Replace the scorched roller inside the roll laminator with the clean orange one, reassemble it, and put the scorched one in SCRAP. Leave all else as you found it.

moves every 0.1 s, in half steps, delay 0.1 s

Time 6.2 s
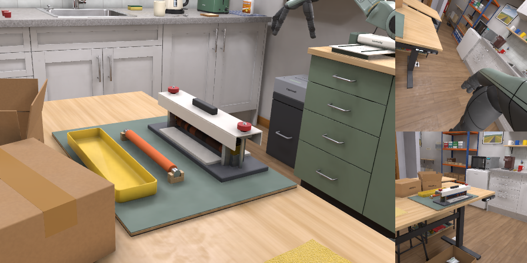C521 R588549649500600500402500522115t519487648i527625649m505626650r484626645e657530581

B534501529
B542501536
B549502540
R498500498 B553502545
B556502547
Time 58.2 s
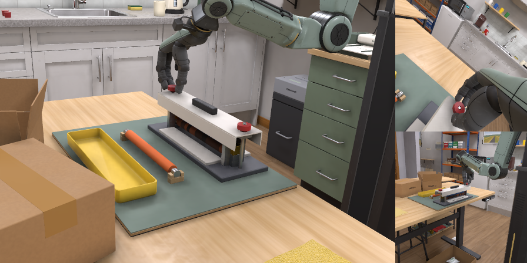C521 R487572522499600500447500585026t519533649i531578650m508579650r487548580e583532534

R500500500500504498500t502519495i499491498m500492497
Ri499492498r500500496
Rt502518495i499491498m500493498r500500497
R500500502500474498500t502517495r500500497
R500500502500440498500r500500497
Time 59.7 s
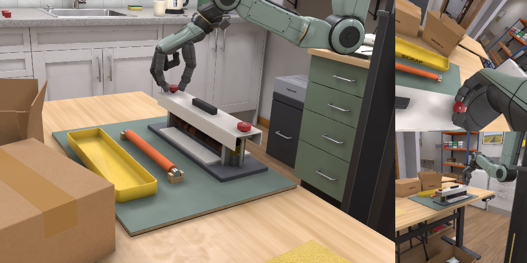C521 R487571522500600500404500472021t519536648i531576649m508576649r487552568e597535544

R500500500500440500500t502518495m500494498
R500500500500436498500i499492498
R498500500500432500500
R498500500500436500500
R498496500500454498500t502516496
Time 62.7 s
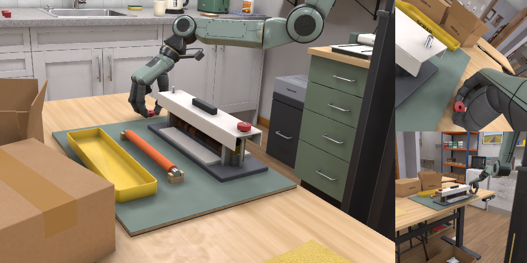C521 R469600548500600500417500445020t520536648i531576650m508575649r487552568e575531551

R500500500
Ri500501500m500501500
Rt500499500m500501500
Rt500497500i500503500m500503500
Rt500493500i499507500m500507500r500499503
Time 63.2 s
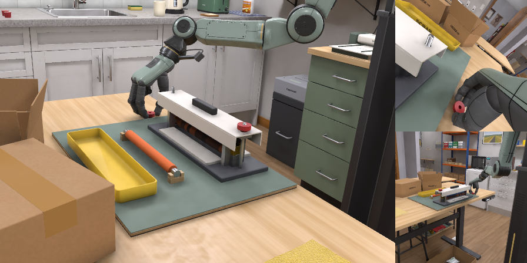C521 R469600548500600500416500446024t519534648i532578650m508578649r487552568e575531551

Rm500507500r500498507
Rr500497508
R500494500r500498507
R500476500r500499505
R503452496500502500500
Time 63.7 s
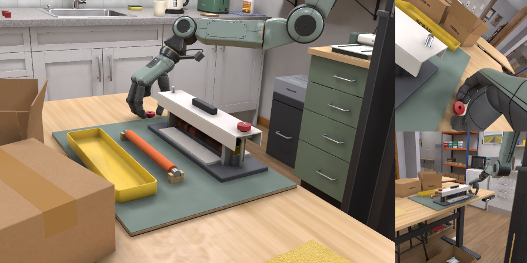C521 R469599548500600500416500446038t519528648i531585650m508585649r487548577e575531551

R509428487500508500500
R517412475500512500500r500500501
R529412457500518498500
R538422442500522498500
R544434431500524500500
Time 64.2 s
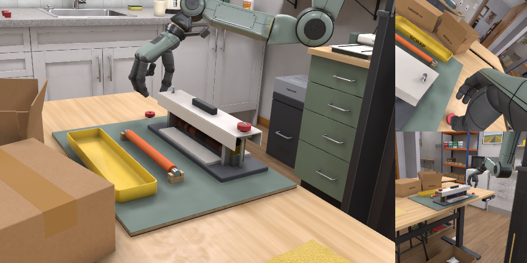C521 R475575539499600500409500458038t519527648i531585650m508585649r487548580e585533547

R550444424500528500500
R555456417498530498500
R556464415498532498500
R555472417500532498500
R553478419500532500500
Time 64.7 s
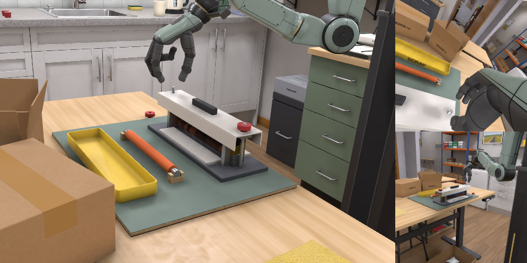C521 R488564519500600500401500483038t519527648i531585650m508585649r487548580e598535543

R552484423498530500500
R550488422498530500500
R550490422498530498500
R550492422498528498500
R553496421498528498500
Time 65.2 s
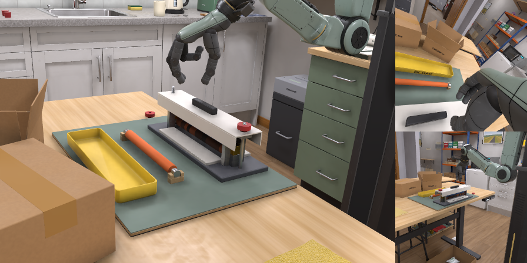C521 R504560495499600500401499516038t519527648i531585650m508585649r487548580e600535540

R556500415500528498500
R556502411500528498500
R559504410498526498500
R558508412498522498500
R556512413498518498500
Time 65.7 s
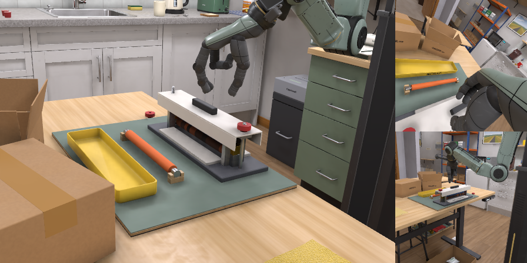C521 R518560474499600500408499539038t519527648i531585650m508585649r487548580e596534529

R548514424498514498500
R535516446501508496500
R520514469
R507508487498500498500
R500502498
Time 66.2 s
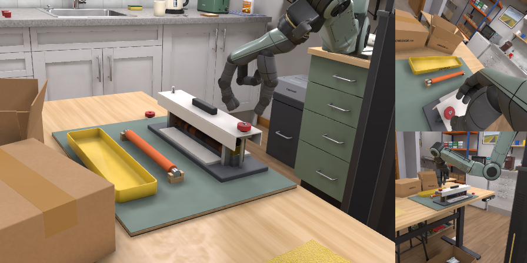C521 R528564458500600501412499547038t519527648i531585650m508585649r487548580e595532521

hold
hold
R498514498500502500500m500501500
R496528497t500505500i500498500m500499500r500500499
R496530499t500500501i500499500m500500501r500500501
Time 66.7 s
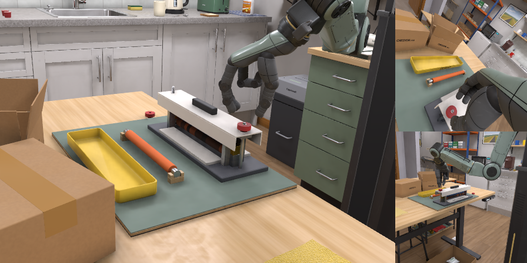C521 R528566458500600500412500548038t519528648i531585650m508585649r487548580e595532521

R498526502t500502500m500499500r500500499
R500522500498502500500t501508498i500496499m500496499r500500498
R502520500t500503500i500498500m500497500r500501500
R500512500500500500500t500502501i500497501m500496501r500500501
Rt499495501i500498501m500497501
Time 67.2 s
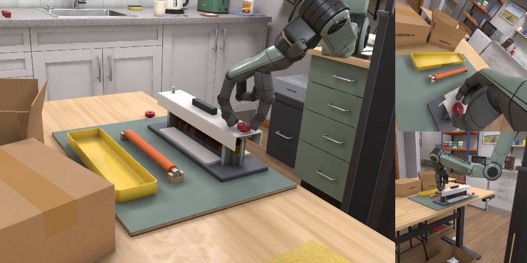C521 R528573458500600500413500548029t520533648i531581649m508582649r487549579e595533522

Ri500496500m500495500
Rt500505499m500498499
Rt501514497i499495498m500496498r500500497
Rt500503500i500498500m500498500r500500501
Rt500502500i500499500m500499500r500500501
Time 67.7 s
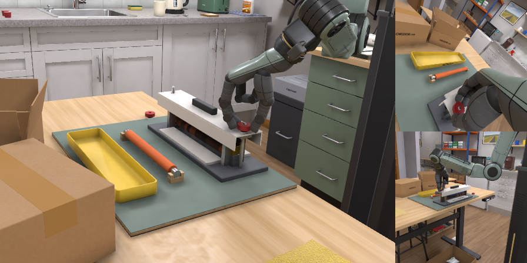C521 R528573458500600500412500548023t520535648i530576649m508577649r487548578e595533522

Rt501508498i500496499m500496499r500500498
R500500502500494500500t501515496i499493498m499494498
R500500500500464500500t501512497i499496499m499495498r500500496
R500500500500432500500t501513497i499495499m500494498r500500497
R500500502500420500500t501515496i499494499m500494498r500500497
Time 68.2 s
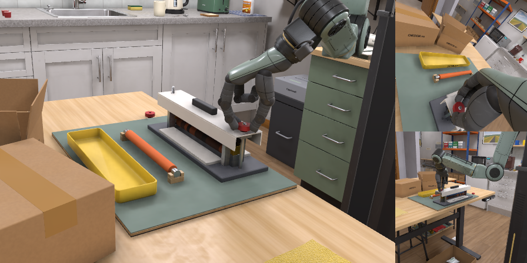C521 R528573458500600500403500523021t520536648i530575649m508576649r487548575e598534529

R500500502498424500500t500517495i499492498m500492497r500500497
R500500502498430502500r500501497
R500500500498434502500t498515496i499493498m500493498r500501497
R500500500500436500500t498514496m500494498r500501497
R500500502500438500500t498513496i500494498r500501497
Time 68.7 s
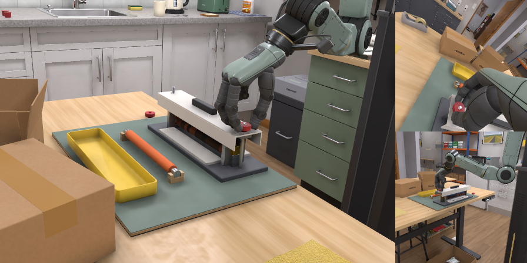C521 R528573458500600501410501457020t521536648i530575650m508576649r487550570e604536541

R500500502498440500500t499512497i500495499m500494498
R500500500498442500500r500501498
R500500500498442500500t498511497i499496499m500495498r500502499
R500500500500442500500t498510497
R500500500500440500500t499508498i499497499m500496499
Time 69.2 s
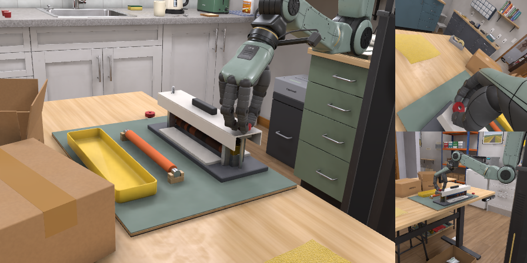C521 R528572458500600500447500415020t520536648i531575650m508576649r487552568e603536541

R498500500500438500500t499508498
R498500500500436498500
R498502500500432498500m500496498
R498502500500426500500
R500500500500422500500i500498499
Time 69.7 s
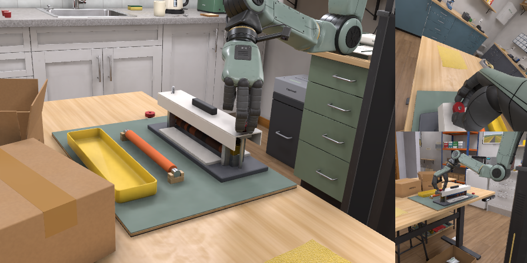C521 R528572458499600499516499401021t520535648i530574650m508576649r487552568e591534534

R498500500500418498500t499510497i500497499
R498502500502416498500t499511497m500495498
R500500500502416500500t500513497i499495499m500494498
R500500498502432498500t500507498i499497499m500496499
R500500498502466498500t500501500i500499500m500499500
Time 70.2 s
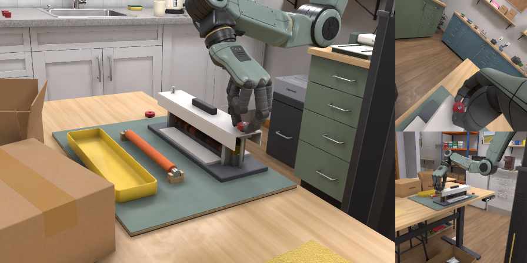C521 R528572458500600499574499433021t520535648i531574650m508576649r487552568e573527522

R500500500502506500500t500499500i500501500m500501500
R500500500502546500500i500501500
R500500500502572500500t499499500i500501500m500501500
R502500500500580500500t500499500i500501500m500502500
R502500500500582500500t500495500i500504500m500505500
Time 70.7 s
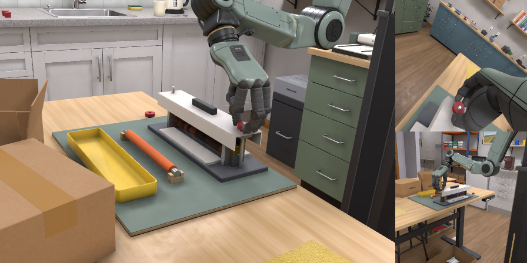C521 R528572458500600500539500408025t519533649i531577650m508578649r487552568e582532529

R500502500500580500500t500494500i500508500m500506500r500498505
R500502500500578502500i500506500r500497508
R502500500500574502500t500499500r500497508
R502500500500570502500r500499506
R500500500500564502500r500499504
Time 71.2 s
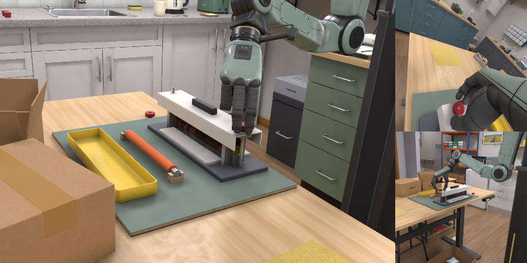C521 R528572458501600500467500406036t519528649i531583650m508584649r487549577e599535539

R500500500500560502500i500501500r500500503
R500502500500558500500
R502502500500558500500
R500500498500558502500
R500500500502558500500
